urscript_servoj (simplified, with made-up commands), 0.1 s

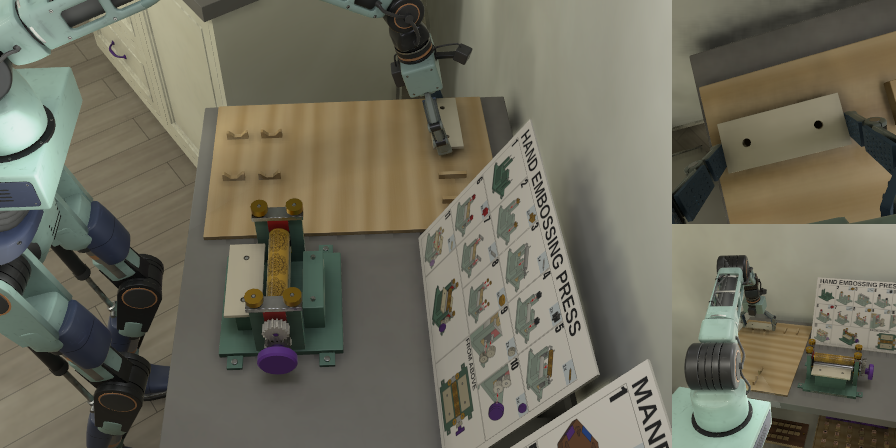R joints -14 67 -1 54 -5 41 17, 759 160 21, 31 0 -95, 0 -100 0, 135. Torso joints 418. Base. Camera 575 -966 1046, -1 65 -76, 100 -2 -3
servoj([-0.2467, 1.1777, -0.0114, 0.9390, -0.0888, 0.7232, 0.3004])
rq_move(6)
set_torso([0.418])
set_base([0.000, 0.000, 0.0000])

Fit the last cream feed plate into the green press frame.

servoj([-0.2474, 1.1636, -0.0182, 0.9467, -0.0807, 0.7361, 0.3246])
rq_move(26)
set_base([0.000, 0.000, -0.0002])
